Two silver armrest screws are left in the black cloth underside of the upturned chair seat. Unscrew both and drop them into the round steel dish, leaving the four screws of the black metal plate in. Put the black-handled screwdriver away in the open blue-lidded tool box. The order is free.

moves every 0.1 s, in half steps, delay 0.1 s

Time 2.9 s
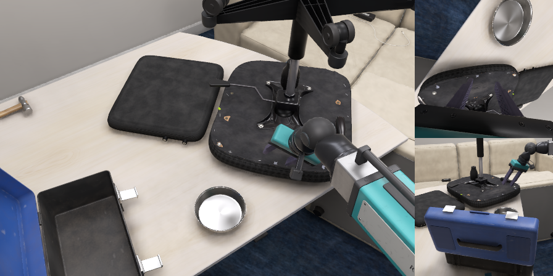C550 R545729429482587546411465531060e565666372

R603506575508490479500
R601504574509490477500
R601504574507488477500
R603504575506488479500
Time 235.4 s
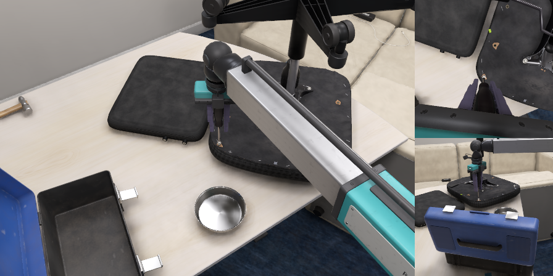C550 R501731455500600500600500505032e514661434

R500496500500484500500
R500494500500532500500
R500494500500568500500
R500498500500586500500
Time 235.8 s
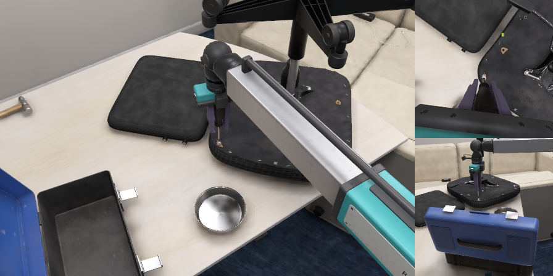C550 R501731455500600500598500518032e514660434

R500500500500590500500
R500500500500590500500
R500500500500590500500
R500500500500592500500
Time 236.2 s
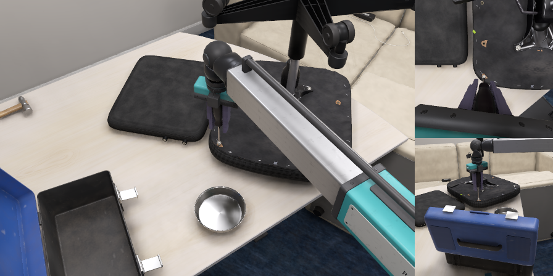C550 R501731455500600500590500456032e514660434

R500500500500592500500
R500500500500590500500
R500500500500590500500
R500500500500590500500
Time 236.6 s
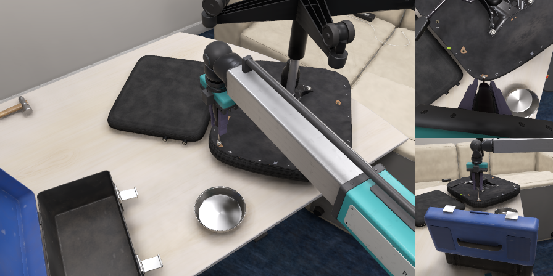C550 R501731455500600500544500410032e514660434

R500498500500590500500
R500498500500592500500
R500500500500592500500
R500500500498590500500
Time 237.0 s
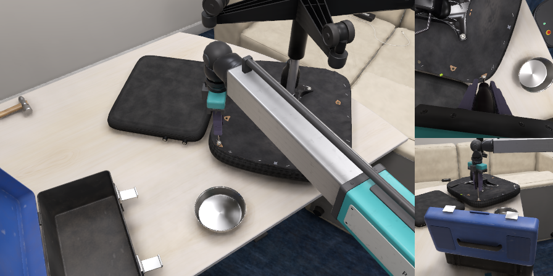C550 R501731455500600500479500402032e514660434

R500500500498590500500
R500500500500590500500
R500500500500590500500
R500500500500588500500
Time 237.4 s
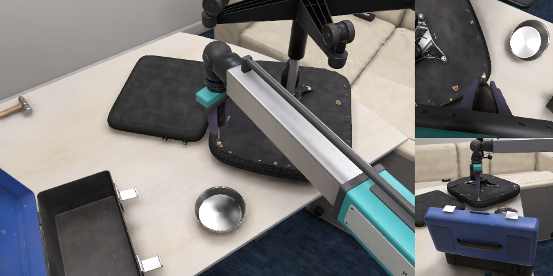C550 R501731456500600500429500430032e514660434

R500502500500562500500
R500506500
R500506500500506500500
hold
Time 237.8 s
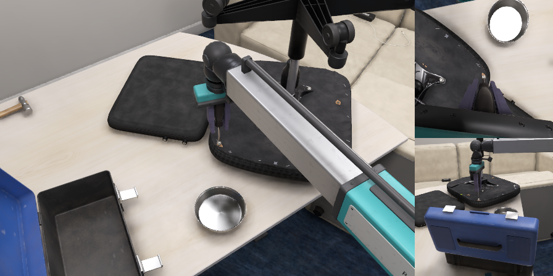C550 R501731455500600500403500474032e514661434

hold
R500506500500462500500
R500506500500424500500
R500506500500408500500
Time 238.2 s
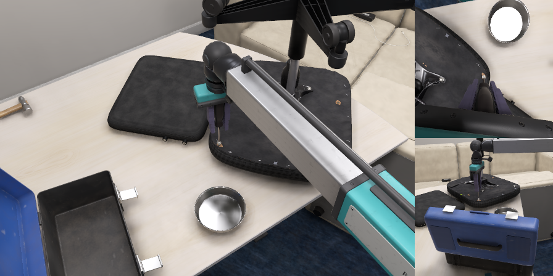C550 R501731455500600500406500466032e514661434

R500506500500408500500
R500506500500408500500
R500506500500406500500
R500506500500406500500
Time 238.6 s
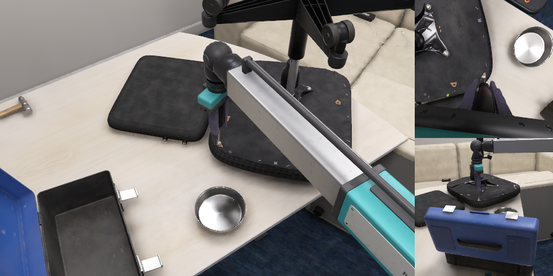C550 R501731455500600500446500416032e514661434

R500506500500406500500
R500506500500406500500
R500506500500406500500
R500506500500408500500
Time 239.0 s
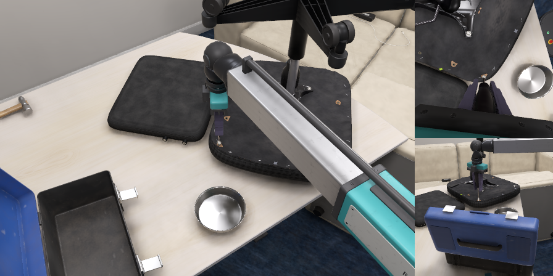C550 R501731455500600500509500400032e514661434

R500506500500408500500
R500506500500406500500
R500506500500406500500
R500506500500406500500
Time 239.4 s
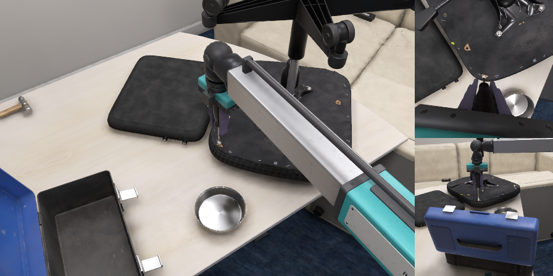C550 R501731455500600500569500427032e514661434

R500506500500406500500
R500506500500406500500
R500506500500408500500
R500506500500410500500
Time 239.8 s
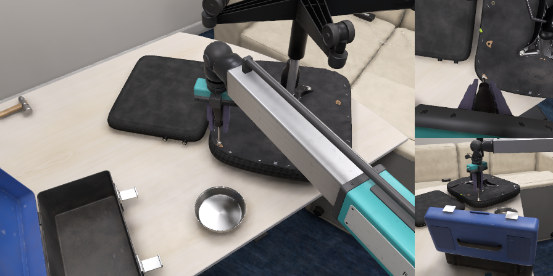C550 R501731455500600500599500485032e514661434

R500502500500436500500
R500496500
R500494500500522500500
R500494500500564500500
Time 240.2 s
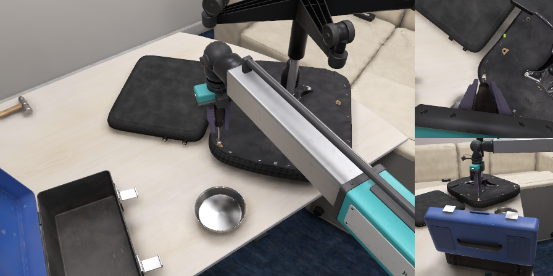C550 R501731455500600500596500529032e514660434

R500498500500586500500
R500500500500590500500
R500500500500592500500
R500500500500592500500
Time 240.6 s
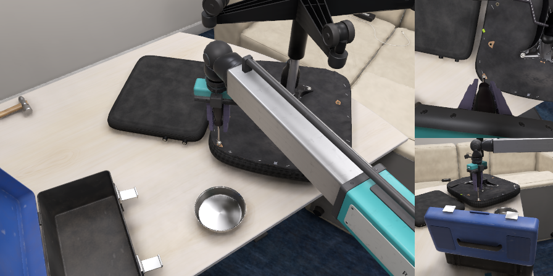C550 R501731455500600500597500475032e514660434

R500500500500592500500
R500500500500590500500
R500498500500590500500
R500498500498592500500
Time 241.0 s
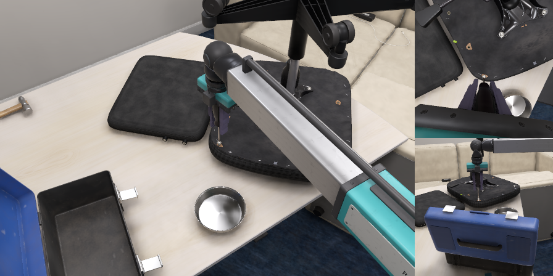C550 R501731455500600500560500420032e514660434

R500500500498592500500
R502500500500592500500
R502500500500592500500
R500500500500592500500
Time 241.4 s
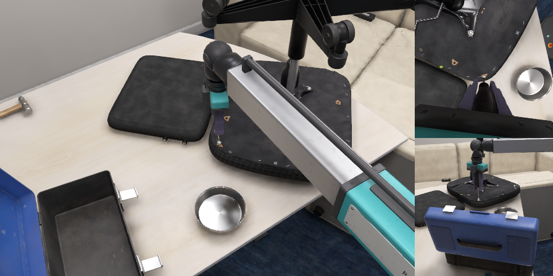C550 R501731455500600500506500400032e514660434

R500500500500590500500
R500500500500590500500
R500500500498592500500
R500500500498592500500
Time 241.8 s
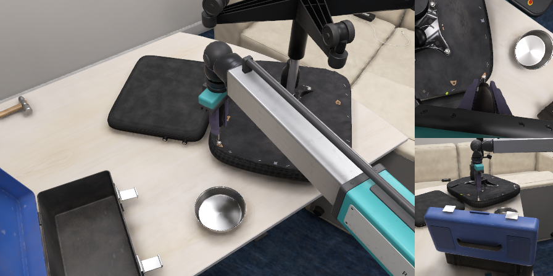C550 R501731455500600500436500423032e514660434

R500500500500590500500
R500502500500568500500
R500506500500532500500
R500506500500508500500
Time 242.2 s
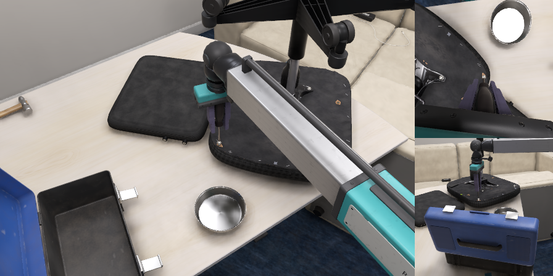C550 R501731455500600500404500473032e514660434

hold
hold
R500506500500462500500
R500506500500426500500
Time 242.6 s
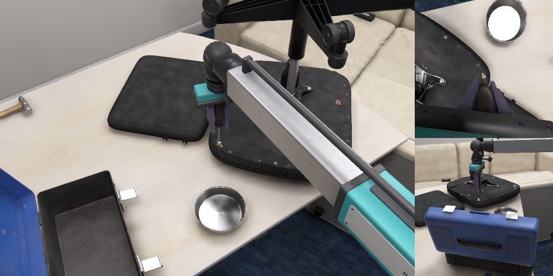C550 R501731455500600500403500477032e514661434

R500506500500408500500
R500506500500406500500
R498506500500406500500
R498506500500406500500
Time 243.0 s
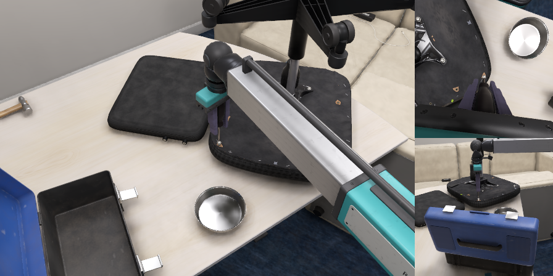C550 R501731455500600500432500427032e514661434

R498506500500406500500
R500506500500406500500
R500506500500406500500
R500506500500406500500
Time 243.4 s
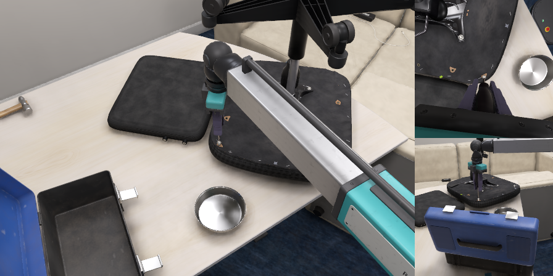C550 R501731456500600500491500400032e514661434

R500506500500406500500
R500506500500406500500
R500506500500406500500
R500506500500406500500
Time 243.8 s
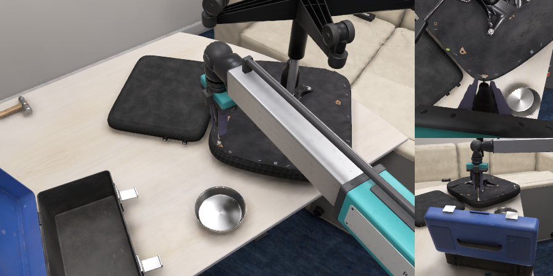C550 R501731456500600500555500416032e514661434

R500506500500406500500
R500506500500406500500
R500506500500406500500
R500506500500406500500
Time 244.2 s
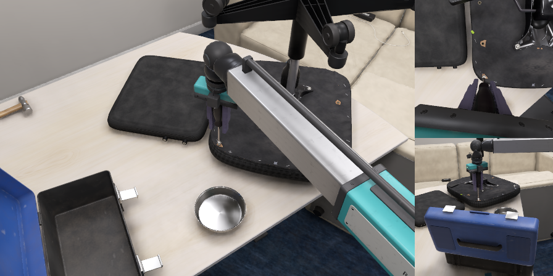C550 R501731455500600500595500468032e514661434

R500506500500408500500
R500502500500436500500
R500496500
R500494500500522500500
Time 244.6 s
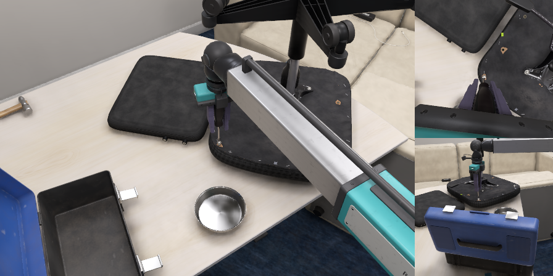C550 R501731455500600500597500523032e514661434

R500494500500564500500
R500498500500586500500
R500500500500590500500
R500500500500590500500
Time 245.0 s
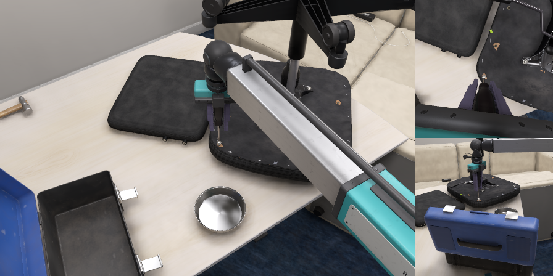C550 R501730455500600500600500490032e514660434

R500500500500590498500
R500500500500590498500
R500500500500590500500
R500498500500590500500
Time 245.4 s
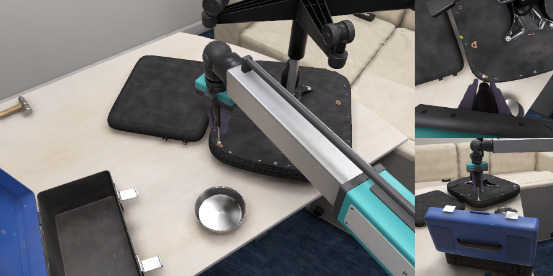C550 R501731455500600500573500431032e513660434

R500498500500590500500
R500500500500592500500
R500500500500592500500
R500500500500590500500
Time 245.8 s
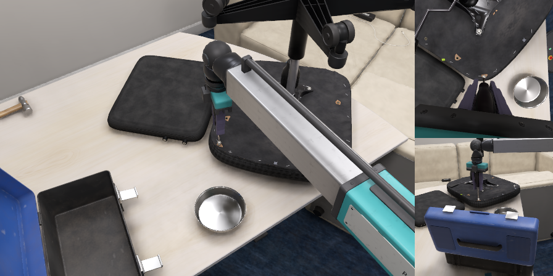C550 R501731455500600500515500401032e513660434

R500500500500590502500
R500500500500590502500
R500500500500590500500
R500500500498592500500
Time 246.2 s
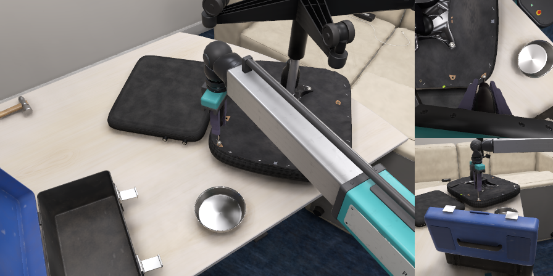C550 R501731455500600500451500413032e514660434

R500500498498592500500
R502500500500590500500
R500502500500568500500
R500506500500532500500
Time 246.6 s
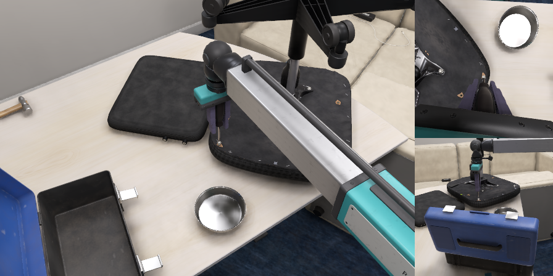C550 R501731455500600500408500461032e514660434

R500506500
hold
hold
R500506500500462500500
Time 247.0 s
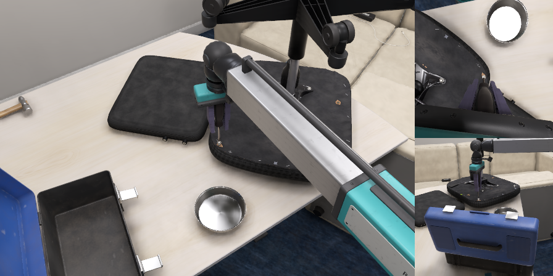C550 R501731455500600500403500475032e514661434

R500506500500426500500
R500506500500410500500
R500506500500408500500
R500506500500406500500
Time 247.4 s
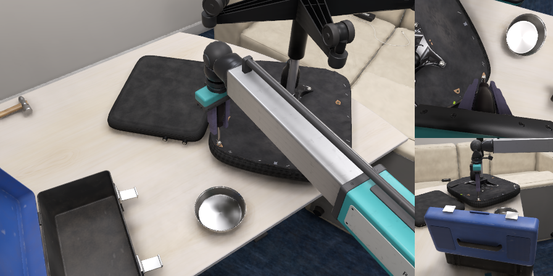C550 R501731455500600500421500438032e514661434

R500506500500406500500
R500506500500406500500
R500506500500406500500
R500506500500406500500
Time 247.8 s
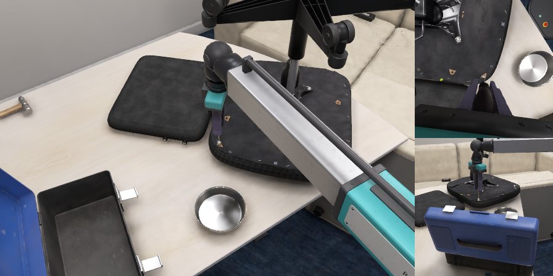C550 R501731455500600500476500403032e514661434

R500506500500408500500
R500506500500408500500
R498506500500406500500
R498506500500406500500
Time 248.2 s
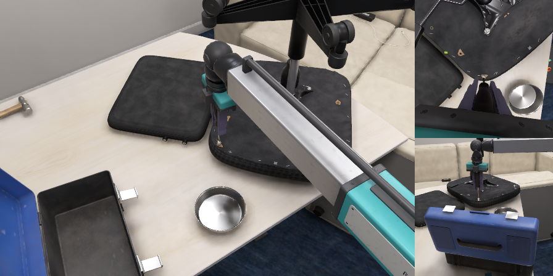C550 R501731455500600500548500412032e514660434

R500506500500406500500
R500506500500406500500
R500506500500406500500
R500506500500406500500
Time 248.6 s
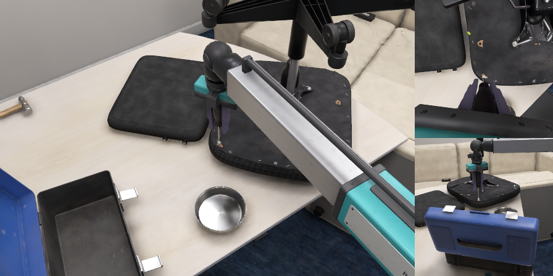C550 R501731455500600500588500453032e514660434

R500506500500408500500
R500506500500410500500
R500502500500436500500
R500496500
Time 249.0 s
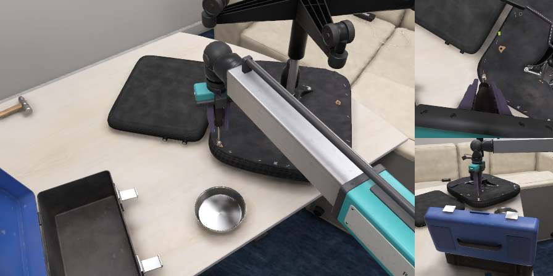C550 R501731455500600500597500522032e514660434

R500494500500522500500
R500494500500564500500
R500498500500586500500
R500500500500590500500
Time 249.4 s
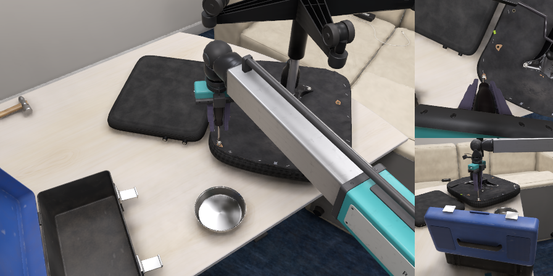C550 R501730455500600500600500498032e514660434

R500500500500590500500
R500500500500590500500
R500500500500590500500
R500500500500592500500
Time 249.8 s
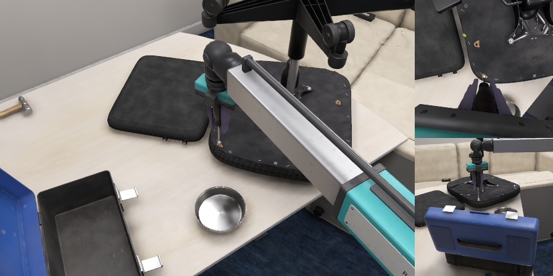C550 R501731455500600500578500437032e514660434

R500498500500592500500
R500498500500590500500
R500500500500590500500
R500500500500592500500
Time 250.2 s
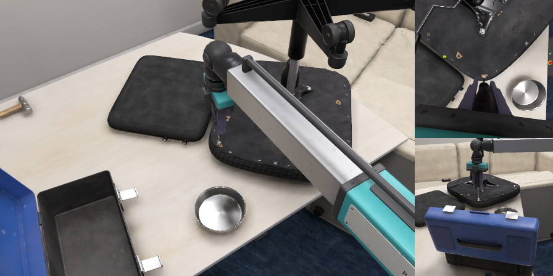C550 R501730455500600500523500403032e514660434

R500500500498592500500
R500500500498590500500
R500500500500590500500
R500500500500592500500
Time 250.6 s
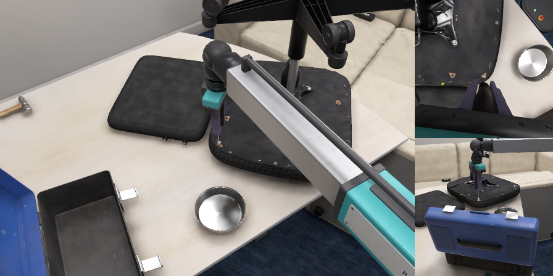C550 R501731456500600500458500409032e514660434

R500500500500592500500
R500500500500590500500
R500500500500590500500
R500502500500568500500
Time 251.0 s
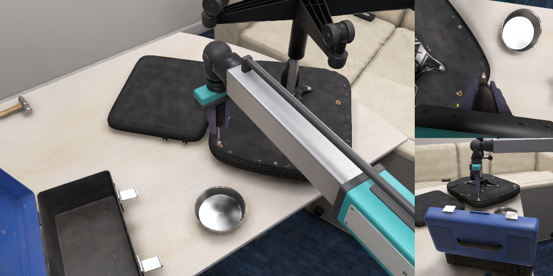C550 R501731456500600500411500455032e514660434

R500506500500532500500
R500506500
hold
R500506500500500500500
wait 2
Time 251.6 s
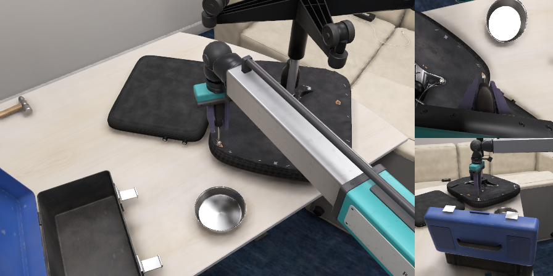C550 R501731455500600500403500476032e514660434

R500506500500476500500
R500506500500442500500
R500506500500418500500
R500506500500410500500
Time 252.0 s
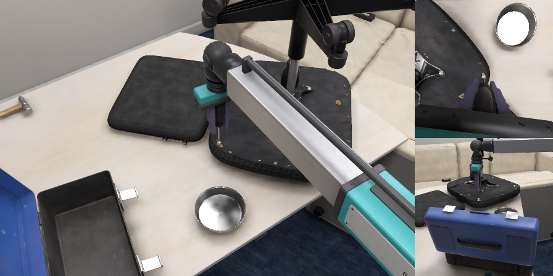C550 R501731455500600500412500452032e514660434

R500506500500408500500
R500506500500408500500
R500506500500408500500
R500506500500412500500
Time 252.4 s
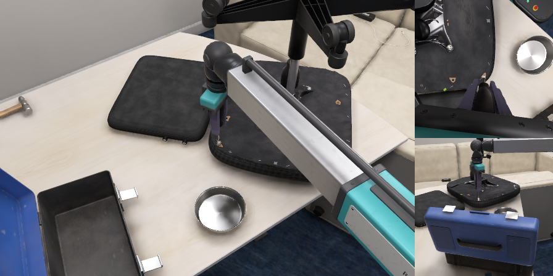C550 R501731455500600500459500409032e514660434

R500502500500430500500
R500500500500448500500
R500496500500458500500
R500494500500464500500
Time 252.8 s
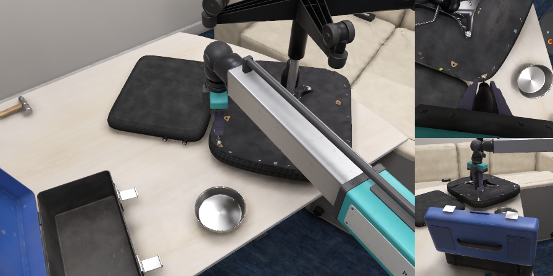C550 R501731455500600500504500400032e514660434

R500496500500478500500
hold
hold
R500498500
R499496496504498501500
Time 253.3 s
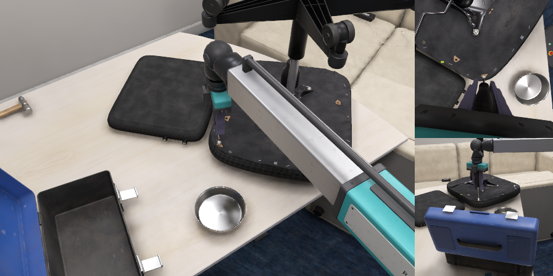C550 R501730455500600500518500402032e514660434

R494492491509496504500
R486488481514490509500
R477482471521486515500
R466474458529478518500
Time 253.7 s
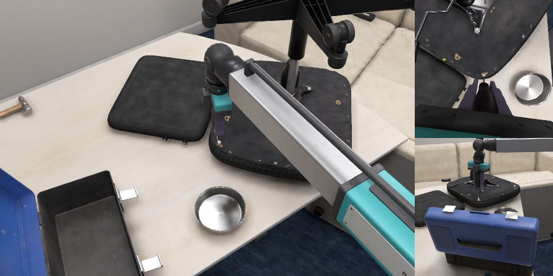C550 R500729453496600506521506402032e515659428

R452466447533470519500
R437464440535466518500
R426464435538462514500
R418464432539460510500
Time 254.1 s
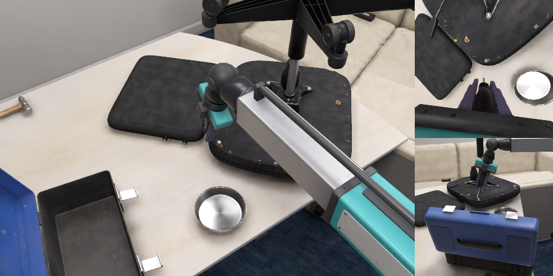C550 R492724445483596523535528410032e518656405

R413466427538458504500
R410474424538458496500
R408480422537460489500
R407484419536462483500
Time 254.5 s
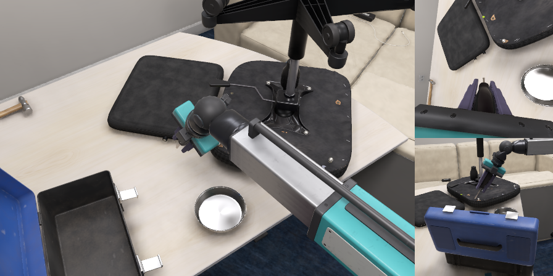C550 R472716428468584543559554440032e511657379

R407488417535462479500
R405492417532462472500
R405496415531462468500
R405498415530464465500
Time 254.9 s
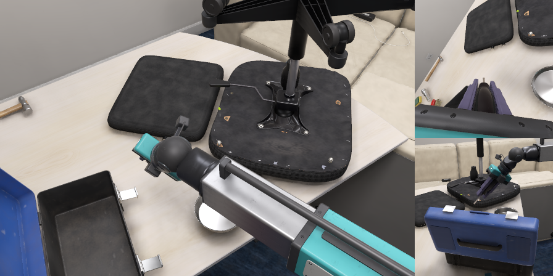C550 R452714411466577554580554474032e495659357

R407500415528466463500
R407506417529468461500
R408512422529468461500
R416526433528472465500
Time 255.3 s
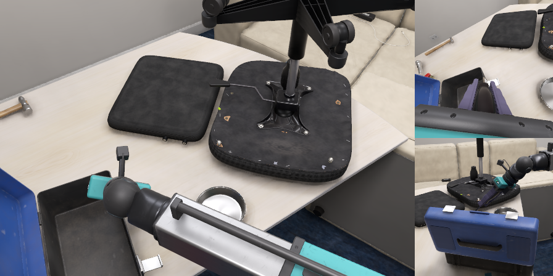C550 R432714393472572563595532506032e474662337

R424540452527476469500
R438562475527482477500
R451576498527488487500
R468588518525494497500
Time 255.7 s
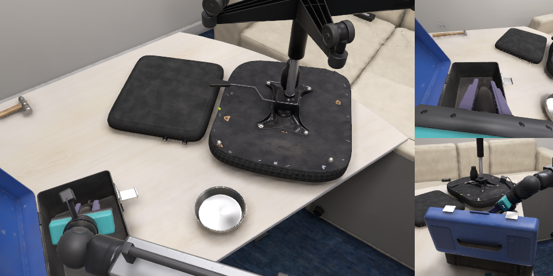C550 R416722382476564573596506526032e456674323

R477594530522496503500
R485594534518498504500
R489588532516500503500
R492576527513500505500
